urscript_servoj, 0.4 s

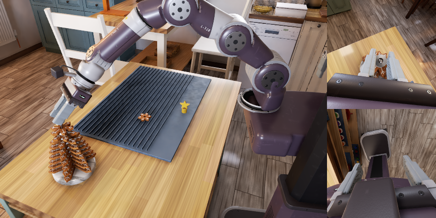R joints -21 -16 20 134 0 43 21, 255 -111 274, 0 0 -100, 0 -100 0, 94. L joints 95 49 2 80 -69 25 -87, -85 803 235, -45 55 -71, 77 64 1, 27. Torso joints 741. Base. Camera -619 405 693, 80 11 -59, 14 -99 1
servoj([-0.3705, -0.2789, 0.3454, 2.3316, 0.0014, 0.7443, 0.3694]) # right
rq_move(0) # right
servoj([1.6629, 0.8508, 0.0291, 1.3987, -1.1983, 0.4379, -1.5194]) # left
rq_move(182) # left
set_torso([0.741])
set_base([0.000, 0.000, 0.0000])

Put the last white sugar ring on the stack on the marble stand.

servoj([1.6640, 0.8757, 0.0681, 1.3793, -1.2913, 0.4231, -1.4176]) # left
rq_move(192) # left
set_base([0.000, 0.000, -0.0001])
